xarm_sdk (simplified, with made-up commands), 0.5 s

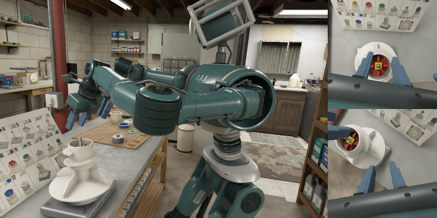R 469 -73 289, 39 16 -91, 38 -92 0, 31. L 547 41 285, 40 -29 -87, -59 -81 0, 40. Base. Camera 397 760 507, -20 -95 -22, -98 19 5
right.set_servo_cartesian([469.0, -73.2, 288.8, 179.8, -25.1, 22.7])
right.set_gripper_position(237)
left.set_servo_cartesian([546.7, 41.4, 285.0, 179.9, -29.6, -35.9])
left.set_gripper_position(306)
base.move(0.0, 0.0, 0.0)

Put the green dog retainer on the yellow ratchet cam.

left.set_servo_cartesian([545.3, 34.5, 287.3, 179.8, -34.8, -52.6])
base.move(0.0, -0.1, 0.0)
